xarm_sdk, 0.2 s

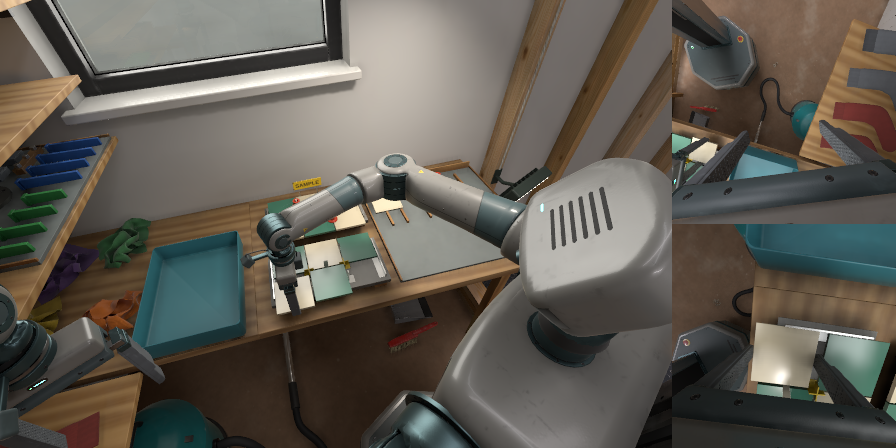R 576 92 48, 1 0 -100, 88 -47 1, 111. L 435 479 315, 0 0 -100, 0 100 0, 128. Base. Camera 88 289 817, 56 -43 -70, -65 -75 -6
right.set_servo_cartesian([575.7, 92.5, 47.9, 179.7, 0.0, 61.8])
right.set_gripper_position(739)
left.set_servo_cartesian([435.0, 479.2, 314.9, 180.0, -0.1, 179.9])
left.set_gripper_position(850)
base.move(0.0, 0.0, 0.0)

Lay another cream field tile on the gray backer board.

right.set_servo_cartesian([574.2, 92.6, 53.8, 175.2, 0.0, 61.8])
left.set_servo_cartesian([434.9, 479.3, 315.0, 180.0, -0.1, 179.9])
